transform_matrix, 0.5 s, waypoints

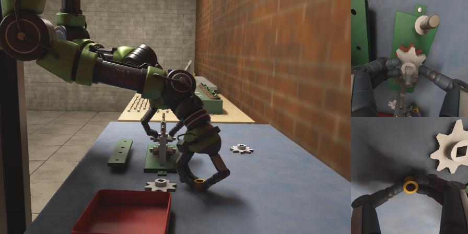R 470 -226 6, 0 0 -100, -82 57 0, 18, tips 0 -18 128, 12 17 130, -12 18 130. L 381 29 63, 0 0 -100, 99 14 0, 32, tips 0 25 129, 12 -25 131, -12 -24 131. Base. Camera 388 -1014 320, 3 98 -18, 100 -2 2
right matrix: -0.574 -0.819 -0.003 0.470 -0.819 0.574 0.004 -0.226 -0.002 0.004 -1.000 0.006; gripper: 0.018; thumb: 0.000 -0.018 0.128; index: 0.012 0.017 0.130; middle: -0.012 0.018 0.130
left matrix: -0.138 0.990 0.000 0.381 0.990 0.138 0.000 0.029 0.000 0.000 -1.000 0.063; gripper: 0.032; thumb: 0.000 0.025 0.129; index: 0.012 -0.025 0.131; middle: -0.012 -0.024 0.131
base: 0.000 0.000 0.000

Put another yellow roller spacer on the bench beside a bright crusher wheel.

right matrix: -0.574 -0.819 -0.002 0.470 -0.819 0.574 0.004 -0.226 -0.002 0.004 -1.000 0.005; gripper: 0.033; thumb: 0.000 -0.026 0.128; index: 0.012 0.026 0.130; middle: -0.012 0.027 0.131
left gripper: 0.017; thumb: 0.000 0.017 0.130; index: 0.012 -0.016 0.130; middle: -0.012 -0.016 0.130
